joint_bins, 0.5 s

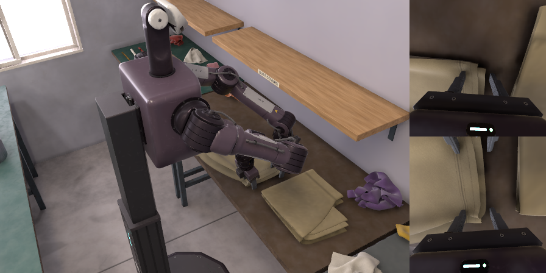R joints 60 17 -107 91 -51 -39 154, 380 18 19, 22 12 -97, 3 -99 -12, 56. L joints 73 -10 -126 41 -61 8 -31, 522 19 17, 0 12 -99, 0 -99 -12, 56. Torso joints 834. Base. Camera -279 -1021 1176, 33 73 -59, 89 -45 -7

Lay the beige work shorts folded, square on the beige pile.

128 128 127 127 130 128 126 116 126 125 126 122 128 130 126 118 128 128 128 128
